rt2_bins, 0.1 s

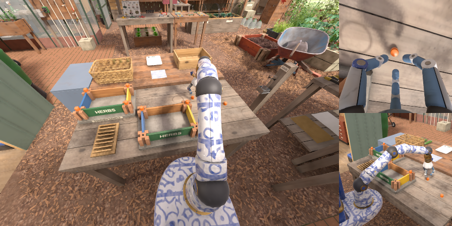R 681 -98 69, 12 2 -99, -15 -99 -4, 38, tips 0 -27 146, 23 13 147, -23 14 147. Base. Camera 17 146 642, 64 -4 -77, -7 -100 0

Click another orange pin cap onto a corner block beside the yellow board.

0 130 129 125 128 128 128 187 128 128 128 128 128 128 128 128 128 128 128 128
